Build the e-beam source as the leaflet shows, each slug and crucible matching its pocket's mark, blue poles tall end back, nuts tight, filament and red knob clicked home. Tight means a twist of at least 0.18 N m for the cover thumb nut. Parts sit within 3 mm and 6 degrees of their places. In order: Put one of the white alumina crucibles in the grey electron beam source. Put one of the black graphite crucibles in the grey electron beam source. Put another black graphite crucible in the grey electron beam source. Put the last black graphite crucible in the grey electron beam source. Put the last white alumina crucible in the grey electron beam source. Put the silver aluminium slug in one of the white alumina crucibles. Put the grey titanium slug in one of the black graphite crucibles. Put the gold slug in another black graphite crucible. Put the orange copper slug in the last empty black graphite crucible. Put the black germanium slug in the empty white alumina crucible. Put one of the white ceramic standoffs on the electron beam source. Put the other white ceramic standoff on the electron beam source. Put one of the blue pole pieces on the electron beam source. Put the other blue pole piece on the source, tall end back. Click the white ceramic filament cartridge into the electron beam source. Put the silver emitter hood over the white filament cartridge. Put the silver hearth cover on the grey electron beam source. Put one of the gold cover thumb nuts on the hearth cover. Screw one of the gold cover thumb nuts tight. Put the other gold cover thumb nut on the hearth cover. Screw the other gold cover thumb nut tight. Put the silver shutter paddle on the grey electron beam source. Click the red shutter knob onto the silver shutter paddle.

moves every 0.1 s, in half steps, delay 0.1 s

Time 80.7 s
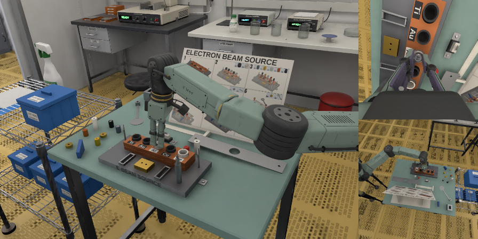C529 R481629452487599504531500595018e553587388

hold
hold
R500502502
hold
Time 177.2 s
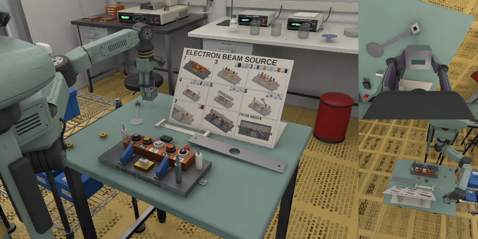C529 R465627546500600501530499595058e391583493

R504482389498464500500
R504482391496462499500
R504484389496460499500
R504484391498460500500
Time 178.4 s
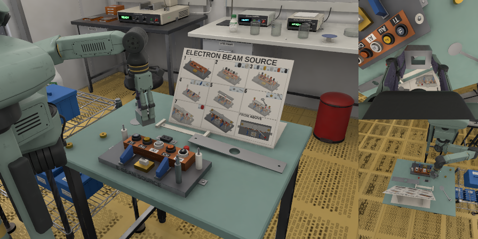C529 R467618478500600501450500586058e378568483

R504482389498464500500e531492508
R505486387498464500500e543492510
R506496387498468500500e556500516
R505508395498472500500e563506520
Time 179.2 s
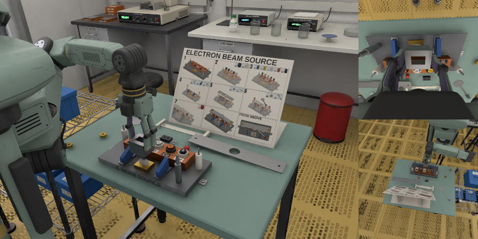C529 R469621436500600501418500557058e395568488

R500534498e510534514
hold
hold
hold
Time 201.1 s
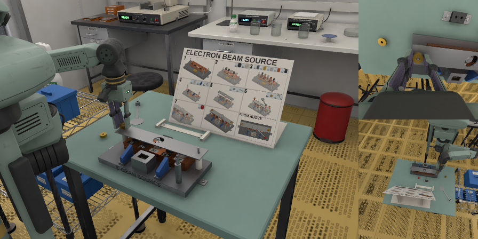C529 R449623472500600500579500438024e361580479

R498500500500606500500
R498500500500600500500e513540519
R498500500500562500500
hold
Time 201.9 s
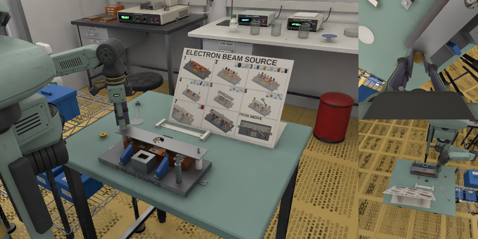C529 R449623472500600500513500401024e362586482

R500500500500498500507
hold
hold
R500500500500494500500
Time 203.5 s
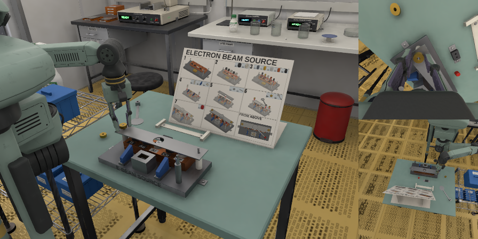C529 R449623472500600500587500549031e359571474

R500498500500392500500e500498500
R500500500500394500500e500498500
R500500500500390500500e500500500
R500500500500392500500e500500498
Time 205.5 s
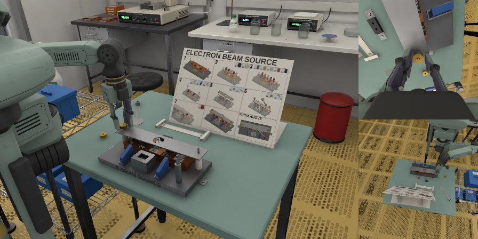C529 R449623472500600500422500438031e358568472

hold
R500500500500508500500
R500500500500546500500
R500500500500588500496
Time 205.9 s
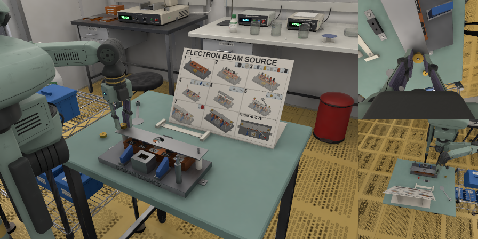C529 R449623472500600500420500439024e359569472

R500500500500606500500e512566537
R500500500500610500500e508546524
R500500500500612500500e506526513
R500500498500610500500e501508504
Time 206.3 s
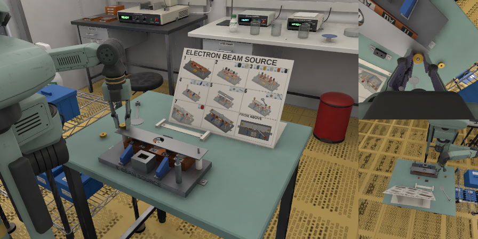C529 R449623472500600500400500507024e360579478

R500500498500608500500e499492496
R500500498500610500500e500500500
R500500498500612500500e500500500
R500500498500612500500e498496498
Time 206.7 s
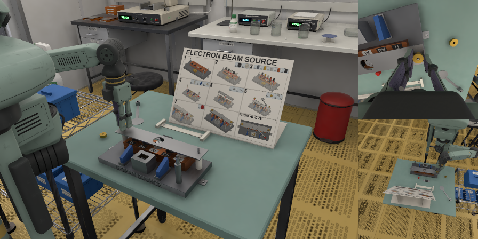C529 R449623472500600500446500584024e360580479

R498500498500612500500e500502500
R498500498500612502500e500498500
R498500498500612502500e500494498
R498500498500610502500e502502502
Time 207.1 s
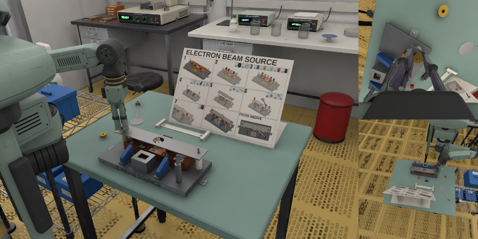C529 R449623472500600500515500599024e360580479

R498500498500614500500e500498498
R498500498500610500500e502502500
R498500498500612502500e502502502
R498500498500612502500e500494498
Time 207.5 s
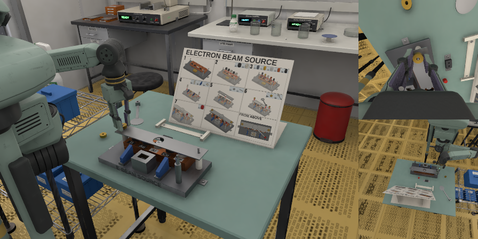C529 R449623472500600500588499547024e360580479

R498500500500610502500e500498500
R498500500500610502500e502502502
R498500500500612502500e498494498
R498500500500612500500e500498498
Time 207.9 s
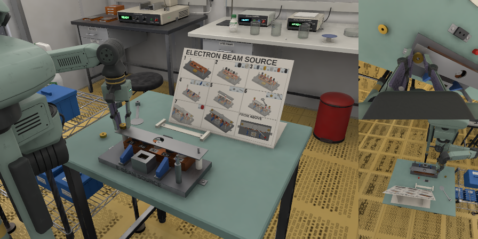C529 R449624472500600500597500477024e360580479

R498500500500610500500e502502500
R498498500500612502500
R498498500500612500500e516544521
R498498500500602500500
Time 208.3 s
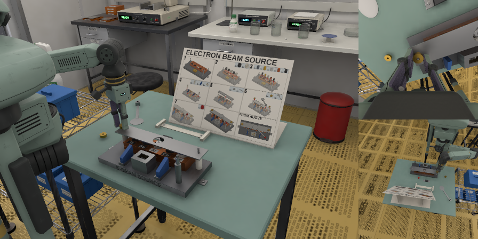C529 R449624472500600500539500408024e362585481

R500498500500564500500
R500498500500522500500
R500498500500504500500
hold
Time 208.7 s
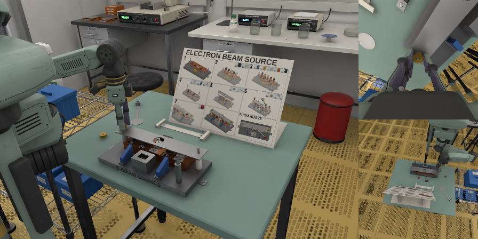C529 R449624472500600500502500400024e363590483

R500498500500500500510
R500498500500500500507
hold
hold
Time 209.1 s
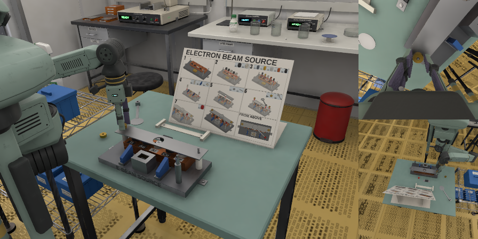C529 R449623472500600500501500400031e363590483

R500502500500492500500
R500502500500454500500
R500500500500416500500
R498498500500396500500e481438470
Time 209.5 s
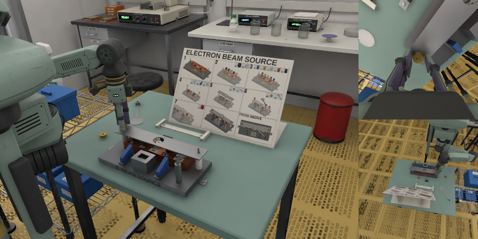C529 R449624472500600500515500401031e363588482

R498500500500394500500
R500500500500392500500
R500500500500390500500
R500498500500390500500e493466480
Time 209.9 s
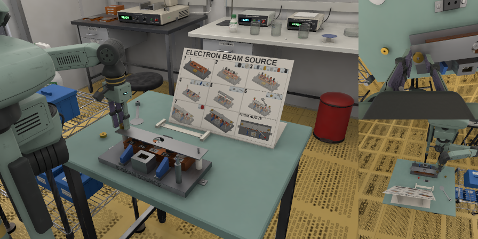C529 R449624472500600500581500441031e360575476

R500500500500390498500e497494493
R500500500500390498500e497496495
R500500500500394500500e498500500
R500500500500392500500e501506504
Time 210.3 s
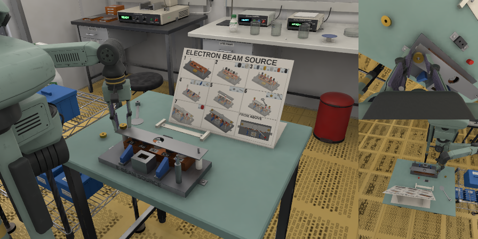C529 R449623472500600500596500528031e359570474

R500500500500392500500e498498498
R500500500500390500500e498496498
R500500500500394500500e500504502
R502500500500390500500e499504504
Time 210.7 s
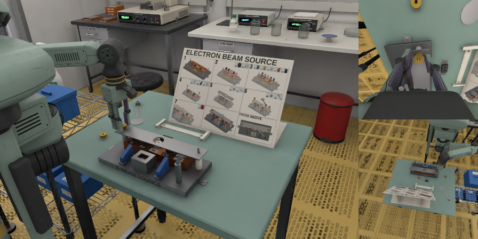C529 R449623472500600500547500588031e359571474

R500500500500390500500e500502502
R500500500500390500500e498502500
R500500500500392500500e498498498
R500500500500392500500e498500500
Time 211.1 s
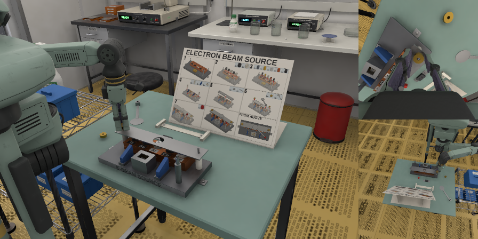C529 R449624472500600500478500598031e359571474

R500500500500394500500e500500500
R500500500500392500500e500500500
R500500500500392500500e500500500
R500500500500394500500e500500500
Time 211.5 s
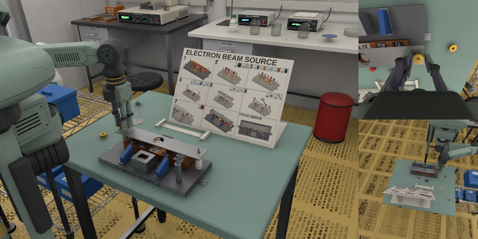C529 R449623472500600500409500542031e359570474

R500500500500392500500e500498498
R500500500500390500500e500500500
R500500500500398500500e501512506
R500500500500438500500e502514509
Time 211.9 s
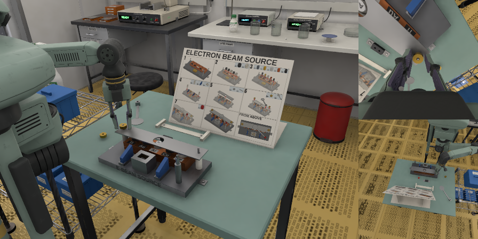C529 R449623472500600500404500473031e359570473

R500500500500476500500
hold
R500500500500500500490
hold
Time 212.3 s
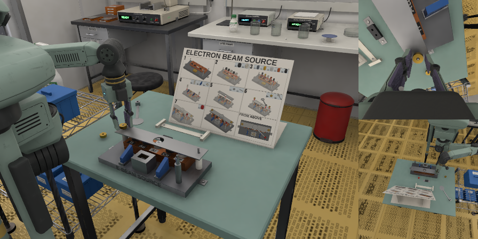C529 R449623472500600500415500447031e359572474

hold
hold
R500500500500508500500
R500500500500546500500
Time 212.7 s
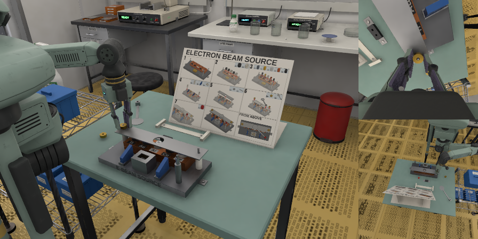C529 R449623472500600500415500448024e359572474

R500500500500586500496e511552528
R500500500500604500500e508540522
R500500500500608500500e506522511
R500500500500608500500e502506502
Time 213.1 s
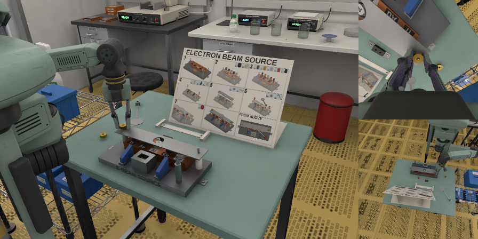C529 R449623472500600500400500498024e360579478

R500500500500608500500e498496498
R500500500500610500500e500500500
R500500500500610500500e500498500
R500500498500608500500e502504502
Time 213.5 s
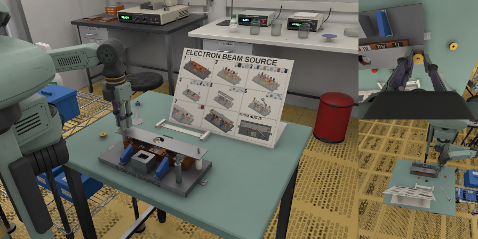C529 R449623472500600500430500571024e360580479

R500500498500608500500e500502502
R500500498500610500500e498494498
R500500498500610500500e500498500
R500500498500610500500e500506502
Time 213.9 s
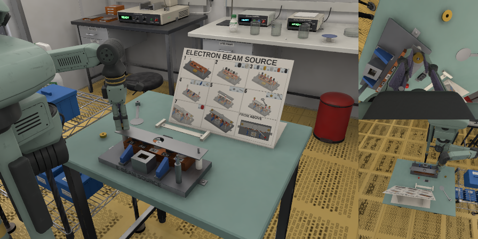C529 R449624472500600500502500600024e360580479

R498500498500608500500e500502500
R498500498500610500500e500498498
R498498498500610500500e500496498
R498498498500608500500e500498498
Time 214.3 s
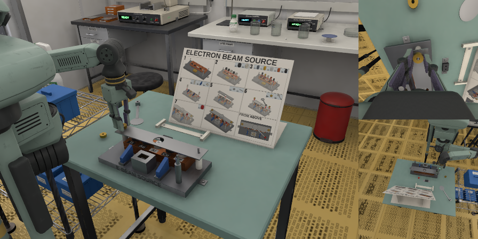C529 R449624472500600500575500566024e360580479

R498498498500608500500e500498498
R498498498500612502500e500496500
R498498498500610502500e502496500
R498498500500610502500e503506505
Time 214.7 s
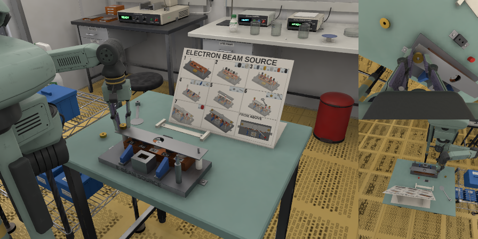C529 R449624472500600500600500492024e360580479

R498498500500608500500e500502500
R498498500500610500500e502502500
R498498500500610500500e502500500
R500498500500610500500
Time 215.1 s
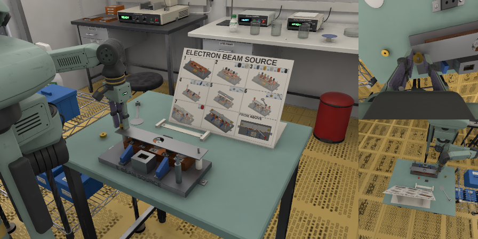C529 R449624472500600500555500416024e360581479

R500498500500602500500e514542521
R500498500500566500500
R500498500500526500500
hold
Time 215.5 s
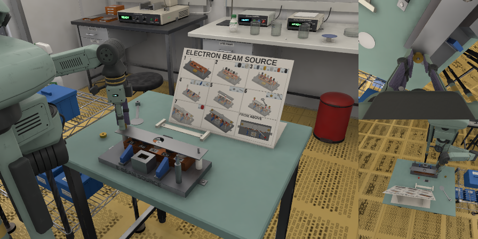C529 R449624472500600500499500400024e362587482

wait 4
R500496500
hold
hold
R500496500500500500510
R500496500500500500507
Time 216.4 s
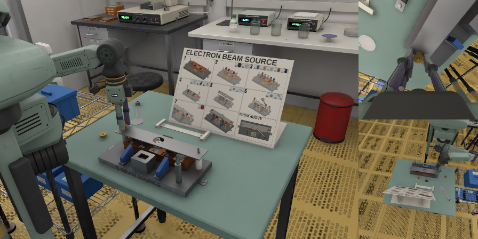C529 R449624472500600500498500400025e362587482

hold
hold
R500502500500476500500
R498500498500432500500
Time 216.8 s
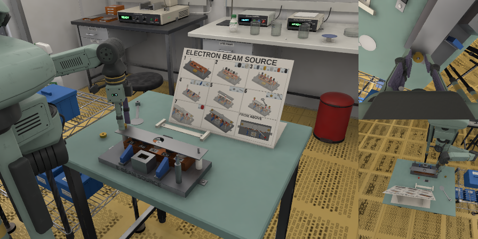C529 R449623472500600500500500400031e363587482

R498500498500402500500e483442470
R500500500500394500500
R500500500500390500500
R500498500500394500500e493454474
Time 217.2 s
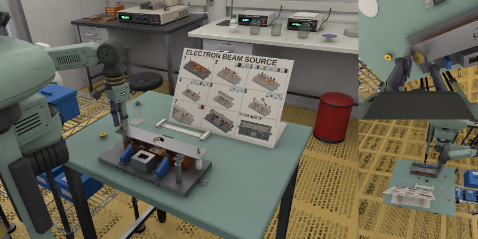C529 R449623472500600500565500424031e360577477

R500500500500390500500e497474485
R500500502500392500500e498500500
R500500502500392500500e498502500
R500500500500390500500e498498498
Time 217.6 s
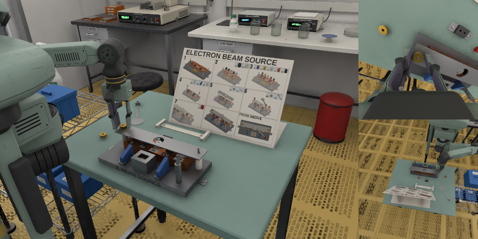C529 R449623472500600500600500494031e359571474

R500500498500392500500e498500500
R500500500500392500500e498500500
R500500500500392500500e498498498
R500500500500390500500e500502502
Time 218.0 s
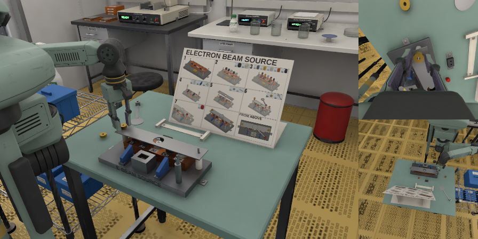C529 R449623472500600500566500575031e359570473

R500500500500390500500e501510506
R500500500500394500500e500498498
R500500500500392500500e499496496
R500498500500390500500e500504502
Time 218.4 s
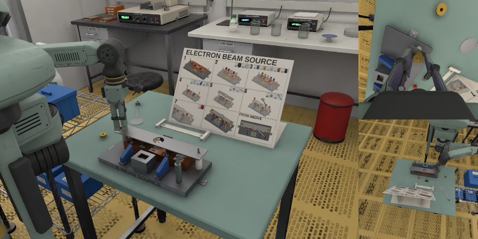C529 R449623472500600500501500600031e359571474

R500500500500392500500e500496498
R500500500500392500500e500496498
R500500500500392500500e501508504
R500500500500390500500e501508504
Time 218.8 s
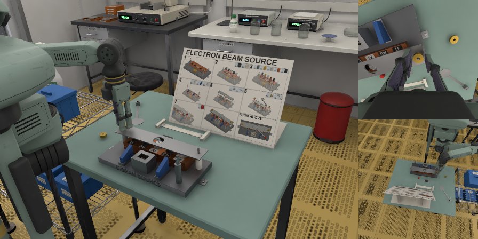C529 R449623472500600500428500570031e359570473

R500500500500392500500e500496498
R500500500500390500500e500496498
R500500500500394500500e502502502
R500500500500392500500e502500500
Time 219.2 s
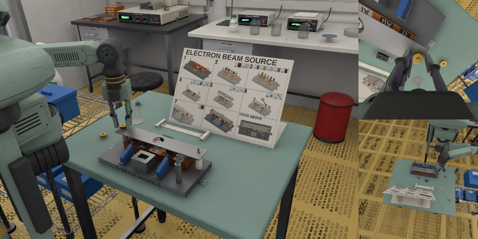C529 R449623472500600500401500487031e359571474

R500500500500416500500
R500500500500458500500
hold
hold
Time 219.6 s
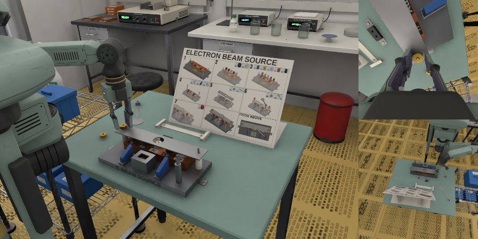C529 R449623472500600500413500450031e358568472

R500500500500500500490
hold
hold
hold
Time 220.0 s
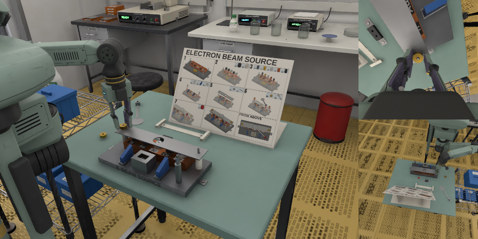C529 R449623472500600500413500450025e358568472

hold
hold
R500500500500524500496
R500500500500568500500
R500500500500598500500e510560534
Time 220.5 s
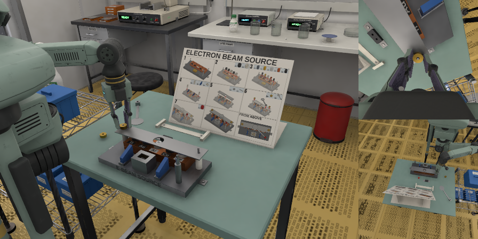C529 R449623472500600500407500462024e359569473

R500500500500606500500
R500500500500608500500e507534518
R500500498500608500500e501508504
R500500498500610500500e502504502
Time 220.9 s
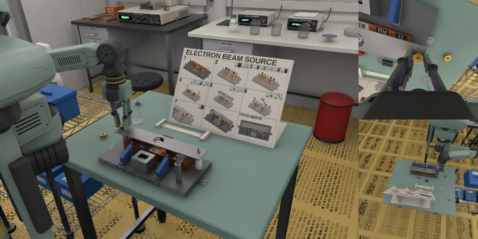C529 R449623472500600500408500539024e360580479

R500500498500610500500e500500500
R500500498500610502500e500498500
R500500498500608502500e502502502
R500500498500606500500e500496498
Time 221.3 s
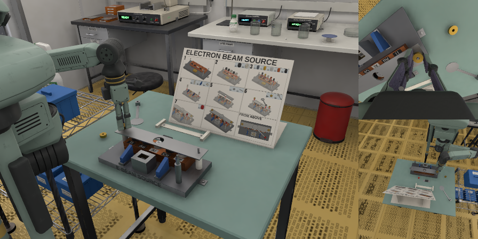C529 R449623472500600501474499597024e361580479

R500500498498608500500e500500500
R498500498500610500500e500502500
R498500498500610502500e498494498
R498500498500606502500e502500500
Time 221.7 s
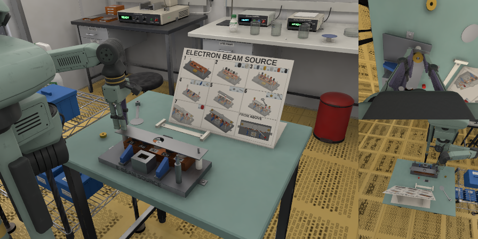C529 R449623472500600501551499586024e360580479

R498500498500608502500e500500500
R498500498498608500500e500502500
R498500498500608502500e500500502
R498500498500606502500e500492498
